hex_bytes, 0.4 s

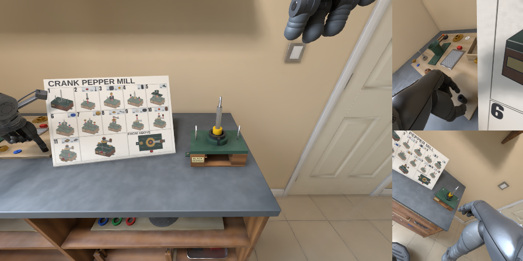R 89 -17 90, 0 100 -3, 0 3 100, 96, tips 15 -12 123, 21 106 124, 4 106 125, -13 107 122, -28 104 102. L -582 316 433, 9 99 15, 87 0 -49, 16, tips 15 -25 124, 15 -68 126, 7 -43 74, -10 -40 66, -21 -40 59. Base. Head 0 17. Camera 368, 0 52 86, 100 0 0

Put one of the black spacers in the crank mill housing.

8027FF8008008008000008008008008008008008008008008008008008008008007E07EF87C800800800D47800800800800800800800800800800800800800800800800800800800800
